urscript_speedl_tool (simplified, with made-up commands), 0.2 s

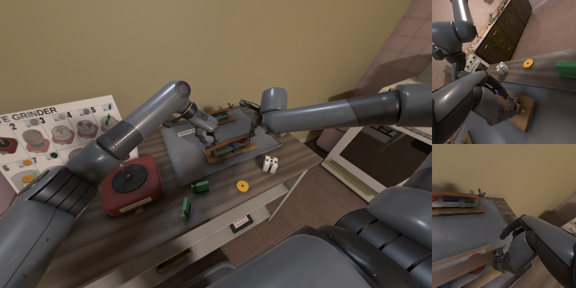R 167 408 516, -17 98 6, 38 1 92, 29, tips 18 15 123, 26 76 125, 6 44 75, -13 40 66. L -25 407 428, 8 99 11, -98 6 21, 9, tips 21 -28 123, 25 -63 124, 6 -45 64, -14 -43 57. Base. Camera 509, 0 70 71, 100 0 0

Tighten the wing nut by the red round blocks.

right: speedl(in_tool([0.002, 0.002, -0.009, 0.00, 0.00, 0.00]), a=5)
right: rq_move(181)
right: set_thumb([-0.007, 0.007, 0.001])
right: set_index([0.000, 0.000, 0.000])
right: set_middle([0.000, 0.000, 0.000])
right: set_ring([0.000, 0.000, 0.000])
left: speedl(in_tool([-0.002, -0.002, -0.008, -0.05, -0.02, -0.34]), a=5)
left: rq_move(209)
left: set_thumb([-0.005, 0.033, 0.000])
left: set_index([0.006, -0.033, 0.000])
left: set_middle([0.000, 0.005, 0.013])
left: set_ring([-0.001, 0.005, 0.010])
set_base([0.000, 0.000, 0.00])
